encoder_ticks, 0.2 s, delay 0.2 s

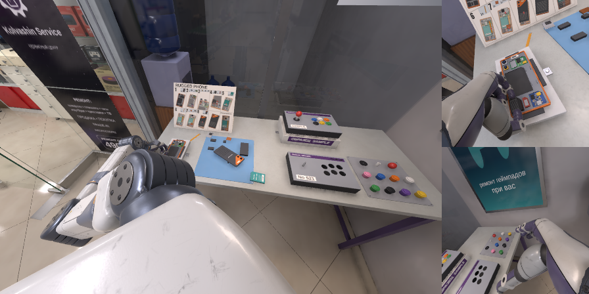R joints 79 54 -66 139 -147 88 -43, 529 -133 417, 58 58 -57, 73 -68 7, 96, tips 15 -12 123, 21 106 124, 4 106 125, -13 107 122, -28 104 102. L joints -50 23 66 92 70 -54 -3, 118 682 34, 17 -21 -96, -60 -79 7, 13, tips 17 -27 107, 18 -66 108, 7 -45 64, -10 -42 57, -22 -41 52. Torso joints 812. Base. Head 57 46. Camera 93 68 671, 37 58 -72, 84 -54 0
2948,2657,1293,3625,374,3053,1561,96,15,-12,123,21,106,124,4,106,125,-13,107,122,-28,104,102,1483,2315,2796,3095,2844,1428,2016,13,17,-27,107,18,-66,108,7,-45,64,-10,-42,57,-22,-41,52,812,0,0,2048,2701,2572

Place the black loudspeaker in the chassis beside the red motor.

2948,2656,1293,3624,374,3054,1561,96,15,-12,123,21,106,124,4,106,125,-13,107,122,-28,104,102,1490,2318,2795,3077,2864,1429,1992,0,17,-30,105,18,-62,107,7,-45,64,-11,-42,57,-21,-40,53,812,0,0,2048,2701,2572
